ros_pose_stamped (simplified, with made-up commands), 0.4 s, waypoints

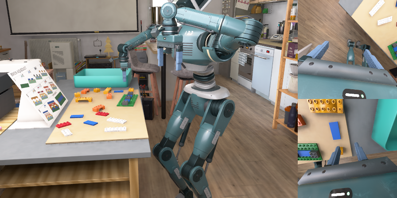R 224 -479 86, 0 -1 -100, -42 -91 0, 44. L 402 273 302, 1 -1 -100, 0 -100 1, 110. Base. Camera 1051 1147 487, -51 -81 -29, -84 54 -2
right_pose: {position: {x: 0.2243, y: -0.4789, z: 0.0862}, orientation: {x: 0.977, y: -0.215, z: 0.003, w: 0.002}}
right_gripper: {position: 0.0441}
left_pose: {position: {x: 0.4019, y: 0.2727, z: 0.3020}, orientation: {x: 1.000, y: 0.000, z: 0.003, w: 0.004}}
left_gripper: {position: 0.1100}
base: {forward: 0.0000, left: 0.0000, turn_left: 0.000}

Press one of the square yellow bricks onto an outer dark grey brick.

right_pose: {position: {x: 0.2240, y: -0.4790, z: 0.0862}, orientation: {x: 0.977, y: -0.215, z: 0.003, w: 0.002}}
left_pose: {position: {x: 0.4016, y: 0.2725, z: 0.3022}, orientation: {x: 1.000, y: 0.000, z: 0.003, w: 0.004}}
base: {forward: -0.0035, left: -0.0058, turn_left: 0.007}
